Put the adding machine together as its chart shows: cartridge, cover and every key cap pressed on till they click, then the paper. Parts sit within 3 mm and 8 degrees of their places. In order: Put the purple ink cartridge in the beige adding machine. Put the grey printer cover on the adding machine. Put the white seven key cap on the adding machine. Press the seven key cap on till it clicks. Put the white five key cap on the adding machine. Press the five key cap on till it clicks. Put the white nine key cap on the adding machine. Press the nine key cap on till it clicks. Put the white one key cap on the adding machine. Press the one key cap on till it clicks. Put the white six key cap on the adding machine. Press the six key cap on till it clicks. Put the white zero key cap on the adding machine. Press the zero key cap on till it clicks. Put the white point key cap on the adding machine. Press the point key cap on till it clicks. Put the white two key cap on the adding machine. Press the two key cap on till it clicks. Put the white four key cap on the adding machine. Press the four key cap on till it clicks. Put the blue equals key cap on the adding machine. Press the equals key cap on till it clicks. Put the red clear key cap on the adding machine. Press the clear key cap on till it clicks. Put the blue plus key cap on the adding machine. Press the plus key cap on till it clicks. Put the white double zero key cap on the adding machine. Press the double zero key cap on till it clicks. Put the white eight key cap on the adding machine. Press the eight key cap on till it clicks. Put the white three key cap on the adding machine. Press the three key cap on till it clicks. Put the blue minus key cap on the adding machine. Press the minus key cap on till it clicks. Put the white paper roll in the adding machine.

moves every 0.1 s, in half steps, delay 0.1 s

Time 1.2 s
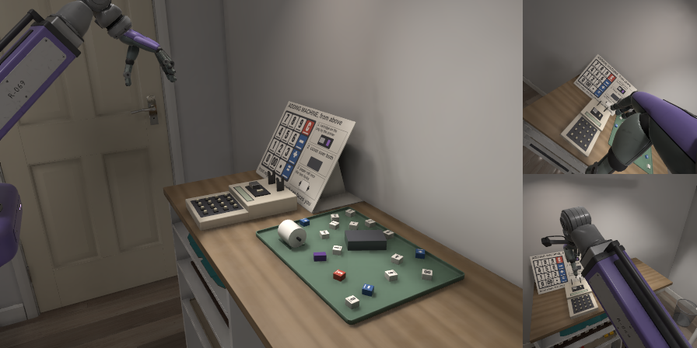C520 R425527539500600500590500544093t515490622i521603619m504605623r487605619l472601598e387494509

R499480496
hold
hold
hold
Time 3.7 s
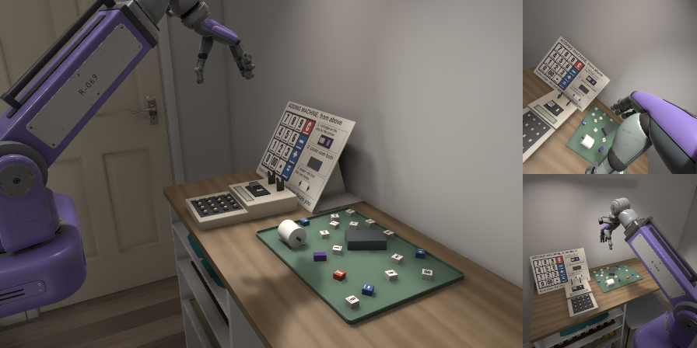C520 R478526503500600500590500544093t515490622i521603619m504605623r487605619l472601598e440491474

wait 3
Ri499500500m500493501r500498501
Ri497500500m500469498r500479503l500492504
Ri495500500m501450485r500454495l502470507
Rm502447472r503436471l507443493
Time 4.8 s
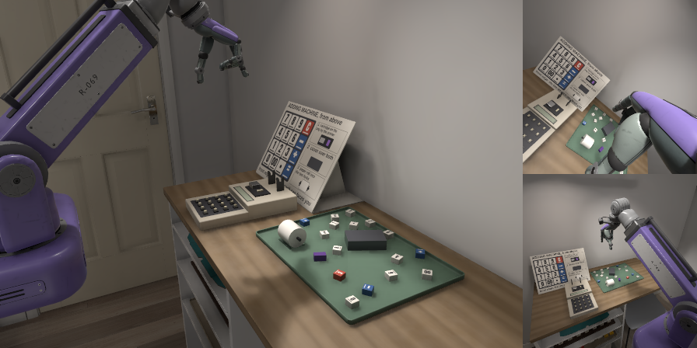C520 R478526503500600500590500544066t515490622i515603619m506540593r491534586l481534578e440491474

R501500497t500502500i500498501m500497494r500498494l501499495
R504504499t500506500i500495502
R511510496500496500500t500509500i500492502
R530522488500484500500t500510500i500491502
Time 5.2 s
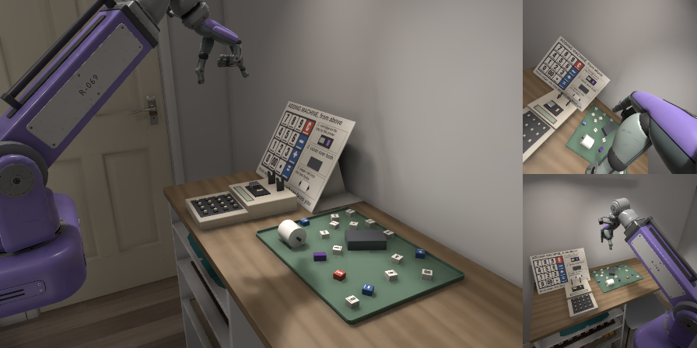C520 R478526503500600500590500544059t515494622i515600620m506536587r491532578l482532570e441492474

R551532476500472500500t500510500i500491502
R564546465500464500500t500511500
R568556457502460499500t500511500i500495501
R565568454502458499500t500509500i500493501
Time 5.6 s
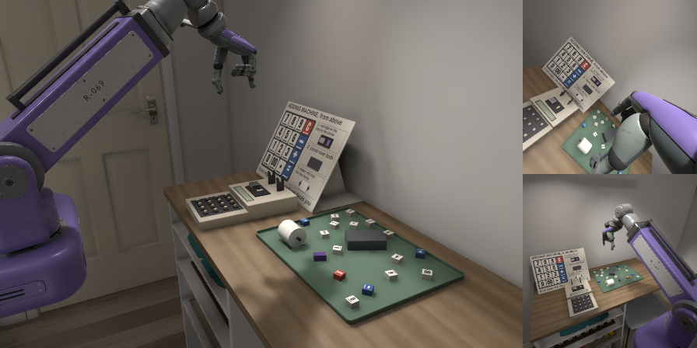C520 R489534498500600499579501562041t515507622i516590622m506536587r491531578l482532570e454499465

R561580451502458499500t500506500i500491501
R564592452502458499500t500504500i500490501
R569602455499458498500t500504500i500489500
R570606457499458498500t500504500i500490500
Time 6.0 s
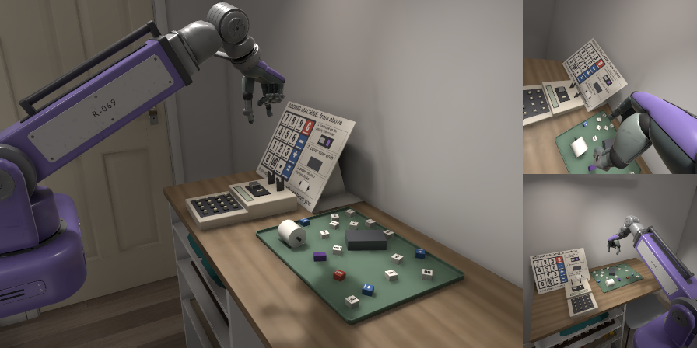C520 R504555488500600500553500585026t515516622i516577623m506536587r491531578l482532570e471514454

R568606457500458500500t500506500i499494500
R568606457500458500500t500507500i499495500
R570608459499456498500t500507500
R570608459499456498500t500501499i501493499
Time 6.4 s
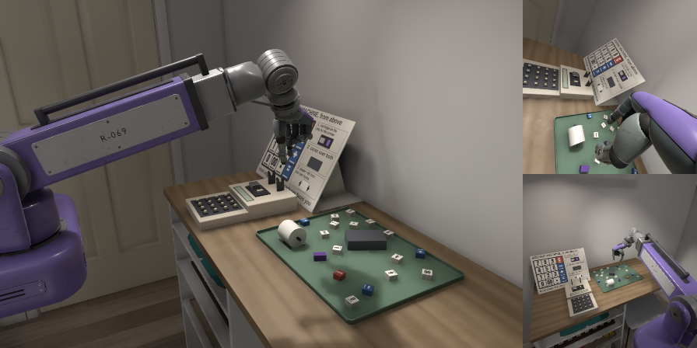C520 R517575481499600500528500596016t515522622i515570623m506536587r491531578l482532570e492532446

R566606460499460498500t501511496i502484497m500499497r501499496l501500498
R554604466500466500500t500502500i500501500m501500500r501500500l501500501
R540602475500476500500m500500501
R521596486499486498500r500500501
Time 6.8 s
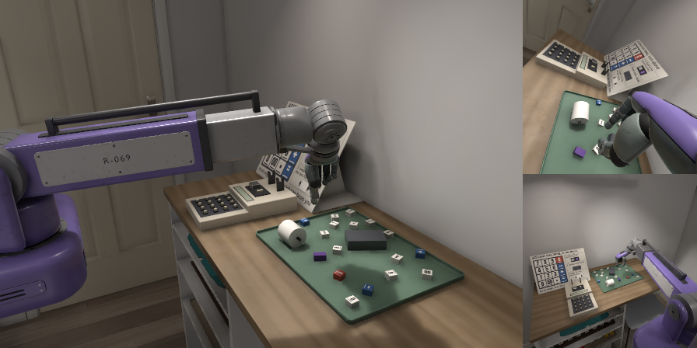C520 R531601473499600500500500600008t515527621i515566623m506536586r492531578l482532570e510551441

R504584494
R497570499
R497560499
R499546498
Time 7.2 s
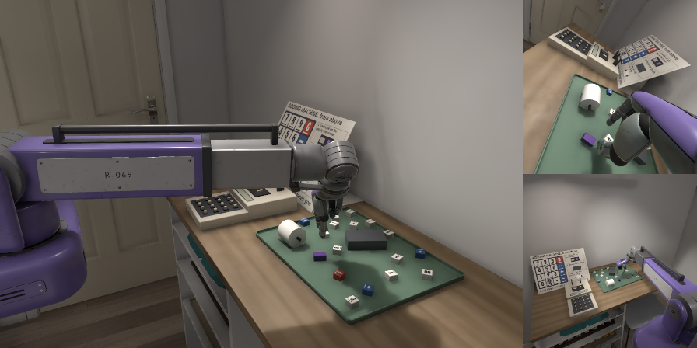C520 R532616472500600500497500600011t515526622i515568623m506536587r492531578l482532571e511564441

R500534500
R500522500
R497514499
hold
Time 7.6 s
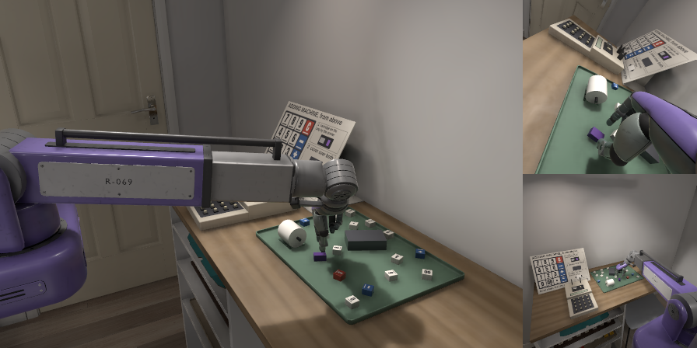C520 R532623472500600500497500600011t515526622i515568623m506536587r492531578l482532571e511569441

hold
R500498500
hold
R499502498t500501500i500499500
R497512499t500506499i500496500m500500499r500500499l500500499
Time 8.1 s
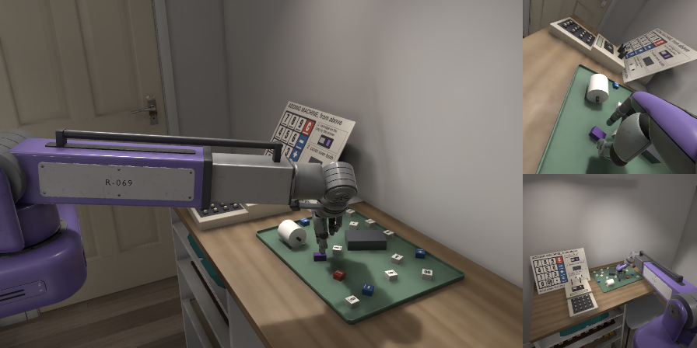C520 R532623472500600500497500600011t515526622i515568623m506536587r492531578l482532571e511569441

R498524501t500501500i500499500m501500500l500501500
R499530503500502500500m501500500
R499528503m500500501
R498516501i500501500m499500500
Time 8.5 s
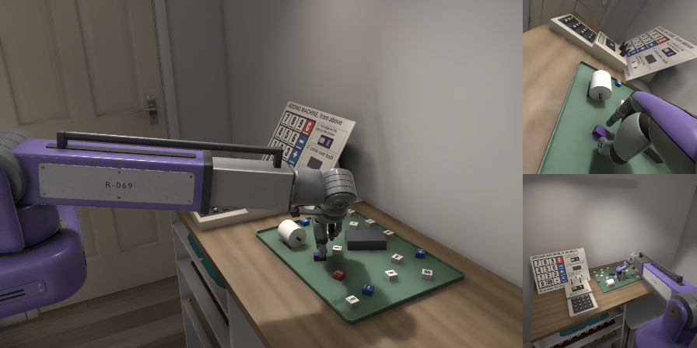C520 R532629473500600500498500600008t515528622i515567623m507536587r492531578l482532570e511574441

hold
hold
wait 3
R497496499
hold
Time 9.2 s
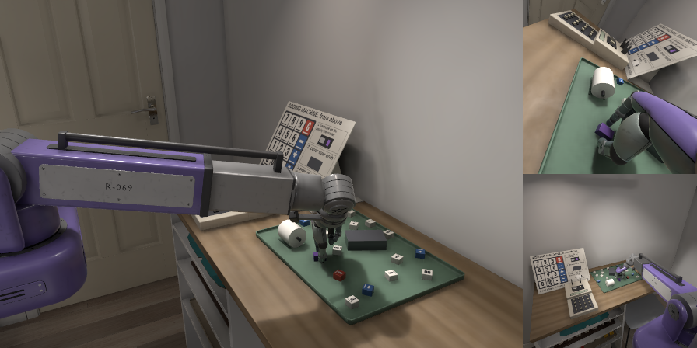C520 R531630473500600500498500600009t515527622i515567623m506536587r492531578l482532570e511575441

hold
Rt500501500i500499500
Rt500504500i500495499
Rt500505500i501494499
Rt500505500i501497500
Rt500505500i500501500
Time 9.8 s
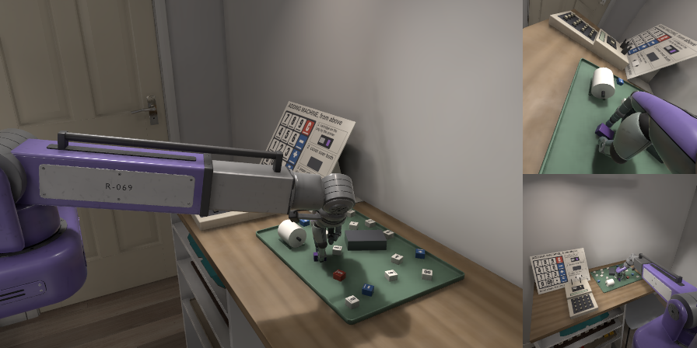C520 R531630473500600500498500600003t515531622i516562622m506536587r492531578l482533570e511575441

Rt500505500
Ri500498500
Rt500499500i501495499
Rt500505498i500494499
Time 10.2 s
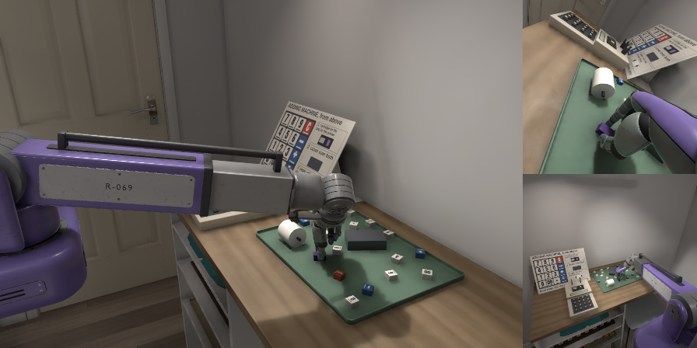C520 R531630473500600500498500600000t515535622i516564622m506536587r492531578l482533570e511575441

Rt502515494i502487497m501499496r500499496l501499497
Rt503524490i503481494m501498496
R499494498t503522490i504479493m501498496r500499496l502499496
R499486498t503522490i504477492m500498496r500499496l502500496
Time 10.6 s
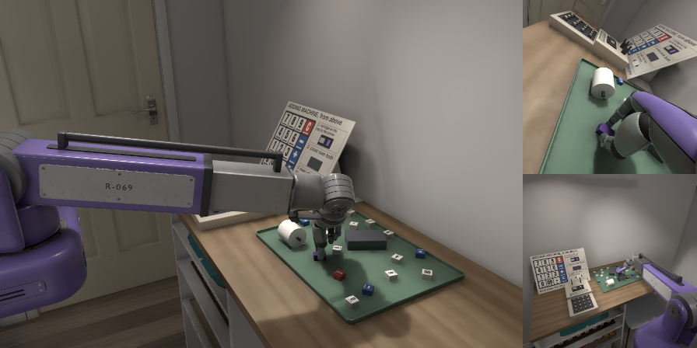C520 R531630473500600500498500600000t515537622i516562622m507535583r492531575l482532567e511574441

R499474498m500498496r500499496l502500496
R499464498m500499496r500499496l501499496
R492446513500498500500t507521491i495478492m500499496r500499496l501499496
R482426538501494502500t509520491m500499496r500499496l500499496
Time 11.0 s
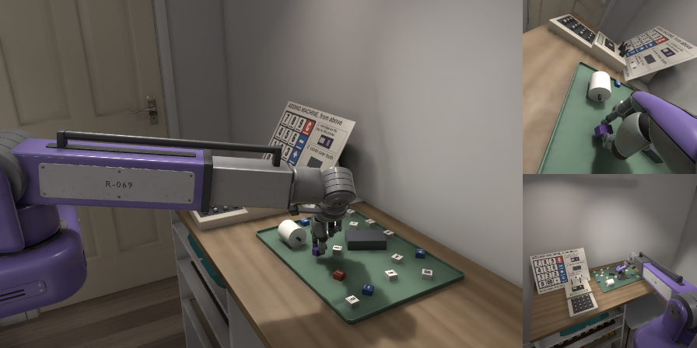C520 R531624473500600500498500600000t511539620i526559622m507534580r492529571l483531562e511568442

R467422571500490500500t511521491i495478492m500499496r500499496
R455438601500488500500m500499496r500499496l500500498
R446460618502484499500t512522490i500479492m500499496r500500496
R445482621503484501500t506524489i503482494m500499496l501501499
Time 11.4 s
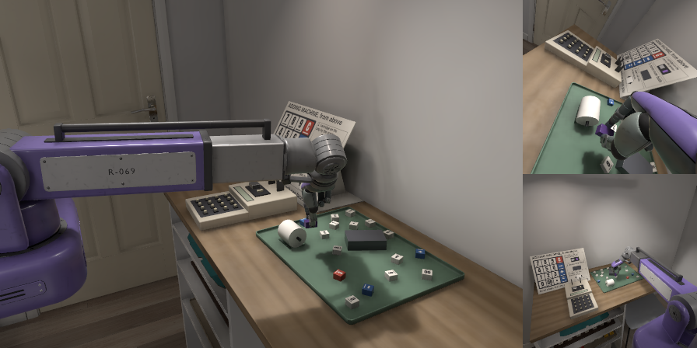C520 R524610489500600499491501600000t518535623i516559622m507532575r492528567l483530558e505558458

R445496621503484501500
R445500621502484499500t500525489i500481493m500500497r499500497
R445500623502484499500i503483494
R447498620503484501500
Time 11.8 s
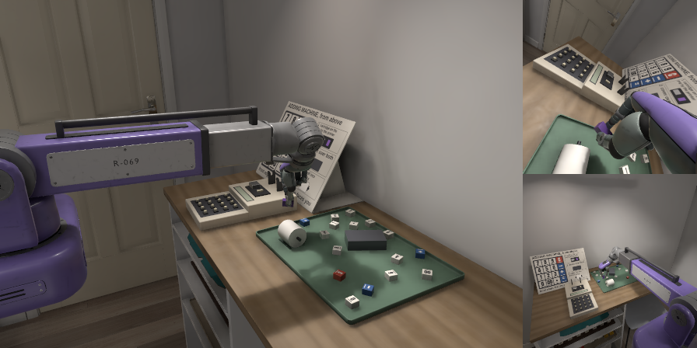C520 R512609515500600499479501598000t521535622i517560622m507532571r492528565l483531557e498557480

R445498623503484501500t500523489i502479493
R445498623503484501500
R448498613502484499500
R455498596502486499500t499520491
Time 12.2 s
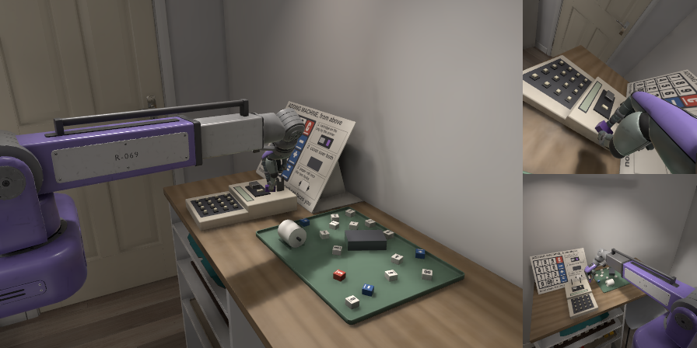C520 R501609540500600499468501595000t520538622i516563622m507532570r492528564l483531557e493557503

R469506568503490501500
R486518532
R496518508
hold
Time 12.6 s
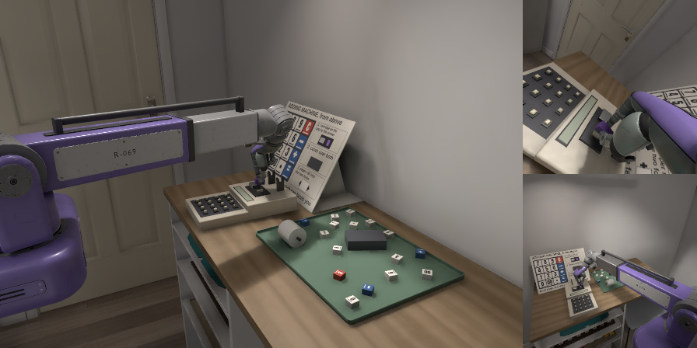C520 R496611553500600500463500593000t518538622i516563622m507532570r492528564l483531557e491560512

R499500496
Ri504476492
hold
Rt499520490
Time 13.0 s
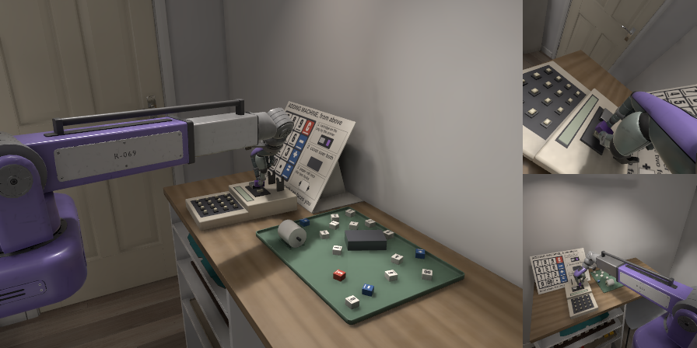C520 R496612553500600500463500593000t518538622i516563622m507532570r492528564l483531557e491560511

hold
hold
R501498496
hold
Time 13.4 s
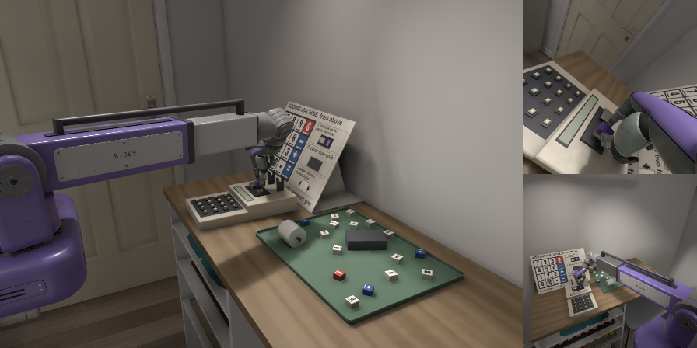C520 R496612552500600500463500593000t515537621i516562622m507532570r492528564l483531557e491560511

hold
R499498498501500497500
R496504495506502494500
R495510493511504490500
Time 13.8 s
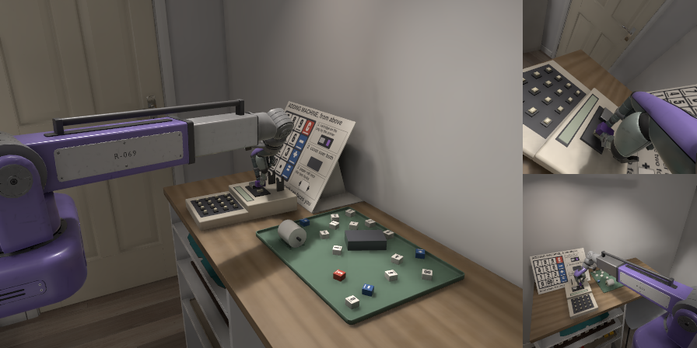C520 R496612552502600502463499593000t515537621i516562622m507532570r492528564l483531557e490561510

R495512493509504490500
R497508497
R499506498
R499506498
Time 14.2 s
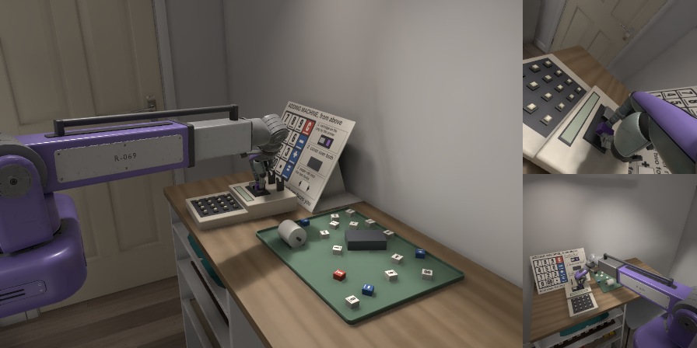C520 R495615552506600506465497593000t515537621i516562622m507532570r492528564l483531557e487563508

R499510498
R499514498t504520491
R501520497
R501526497
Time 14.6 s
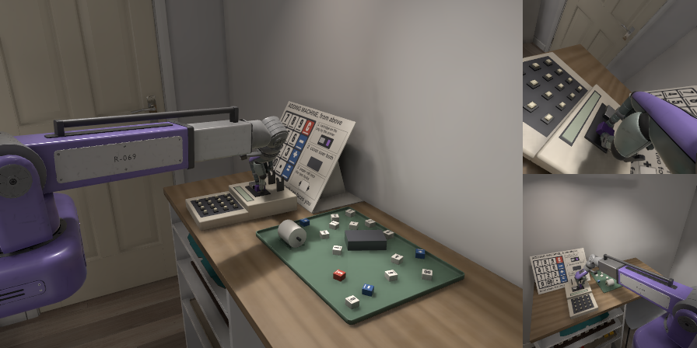C520 R495616552506600506465496593000t515538621i516562622m507532570r492528564l483531557e487565508

R499524498
Rt503521491i504477492
hold
hold
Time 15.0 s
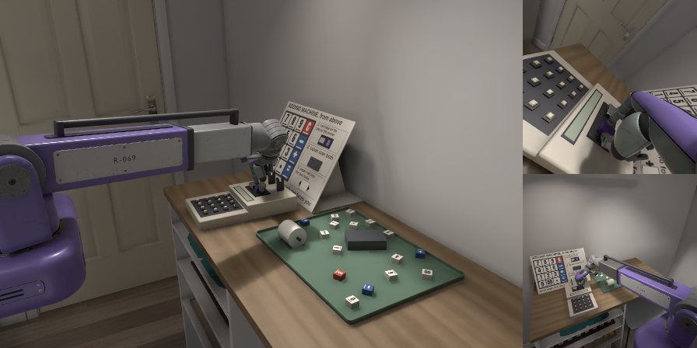C520 R496618552506600507465496594000t515538621i521563623m507532570r492528564l483531557e487566508

hold
R497506499t501510496i498487496r500500499l500500501
R498500501t499500500i499500500r500500501l500500501
R496498501t500499500i500501500r499500500l501500500
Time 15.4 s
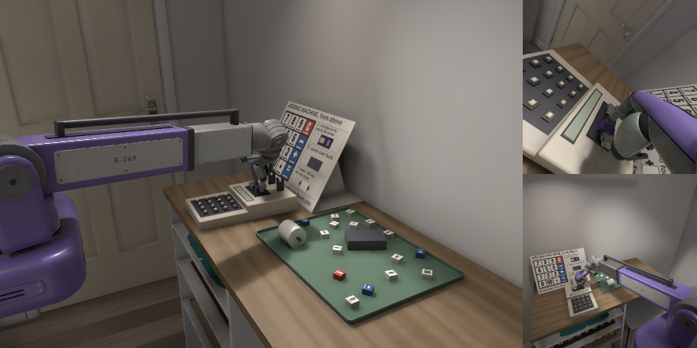C520 R496617552506600506465496594000t515537621i520563623m507532570r492528565l483531557e487565508

R498494501r500500499l501500500
R498490501t500501499i500501500r500500499
R497484499t500501499i500502500
R499474498t500501499i500501500
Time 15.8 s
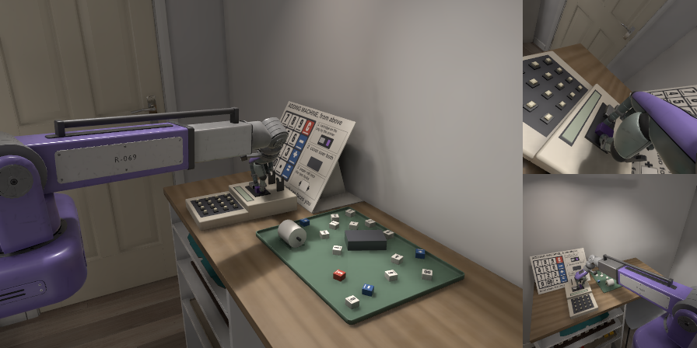C520 R495616552506600506465497593000t514534621i521564623m507532570r492528565l483531556e487564508

R499466498
R499458498t501500500i499499500m500500502r500500501l500500502
R499456496t500496501i497500500m500502508r500500503l500499505
R499464496t500495501i496501500m500502509r499502509l499501507
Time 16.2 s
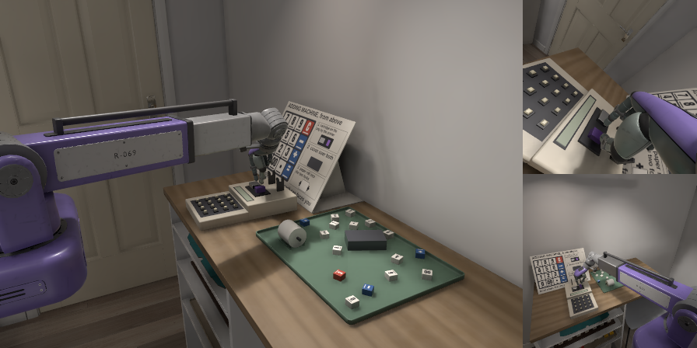C520 R495608552506600506465497593000t515534621i520565623m507532573r492528566l483530558e487558508

R501472497t500495501m500502509l500501510
R499484498i497501500m500503508r500501505
Rm500502507r500501503l500501504
Rr500501503l500501502
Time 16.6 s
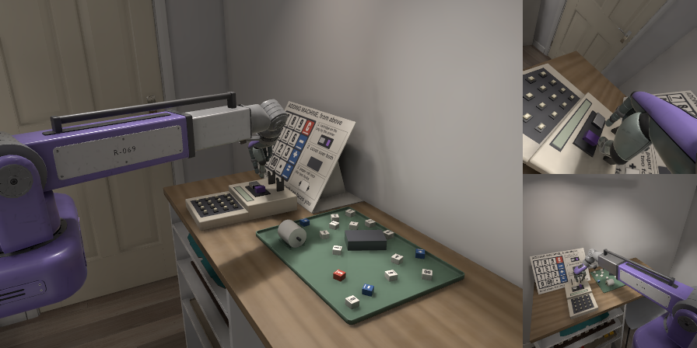C520 R495605552506600506465497593006t515529622i516566623m507536584r492530575l482531567e487554508

Rt500499500l500501502
Rl500501502
Rt500498500i500502500m500501501
Rt500491502i501512501m499506512l500500501
Rt500478502i503525499m498524528l500500501
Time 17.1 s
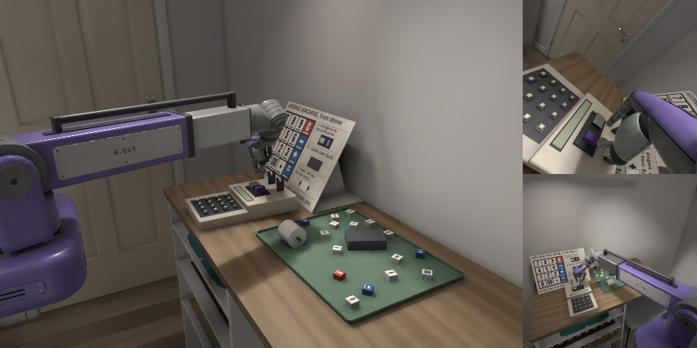C520 R495605552506600506465497593012t515526622i515570623m506537589r491531578l482532569e487555508

Rt500470501i506530497m499545533l500500501
Rt500471498i505525495m501555523l500500501
Rt500481498i506514497m502544510
Rm501527501
